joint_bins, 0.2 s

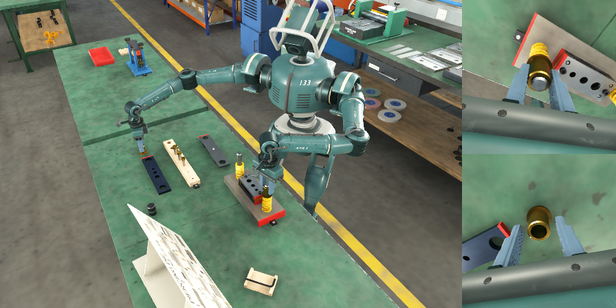R joints 78 64 -90 46 -86 79 26, 477 -607 40, 1 1 -100, -71 -71 -1, 47. L joints 87 26 -83 81 86 -95 -139, 525 113 141, 0 0 -100, -25 -97 0, 29. Torso joints 382. Base. Camera 1413 579 1067, -65 -46 -61, -55 83 -4

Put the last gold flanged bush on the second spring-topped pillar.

125 127 128 126 129 125 127 15 126 128 127 128 127 130 128 92 128 128 128 128
